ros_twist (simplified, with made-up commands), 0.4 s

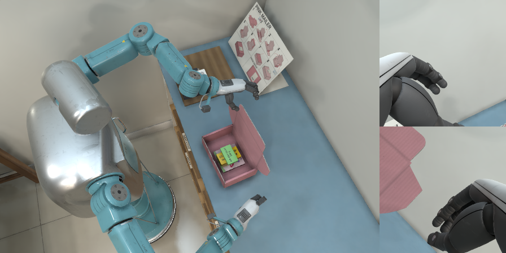R 504 -389 174, 66 19 -72, 69 20 69, 10, tips 15 34 124, 21 59 126, 4 59 125. L 578 -97 406, 41 -34 -85, -90 0 -43, 62, tips 15 -8 124, 21 -86 125, 4 -86 126. Base. Camera 208 -544 1354, 14 42 -90, 92 -40 -4

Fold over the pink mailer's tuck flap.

right_twist: {linear: {x: 0.000, y: 0.000, z: 0.000}, angular: {x: 0.00, y: 0.00, z: 0.00}}
right_gripper: {position: 0.010}
right_thumb: {thumb_x: 0.000, thumb_y: 0.000, thumb_z: 0.000}
right_index: {index_x: 0.000, index_y: 0.000, index_z: 0.000}
right_middle: {middle_x: 0.000, middle_y: 0.000, middle_z: 0.000}
left_twist: {linear: {x: 0.000, y: 0.000, z: 0.000}, angular: {x: 0.00, y: 0.00, z: 0.00}}
left_gripper: {position: 0.062}
left_thumb: {thumb_x: 0.000, thumb_y: 0.000, thumb_z: 0.000}
left_index: {index_x: 0.000, index_y: 0.000, index_z: 0.000}
left_middle: {middle_x: 0.000, middle_y: 0.000, middle_z: 0.000}
cmd_vel: {linear: {x: 0.006, y: 0.000}, angular: {z: -0.001}}
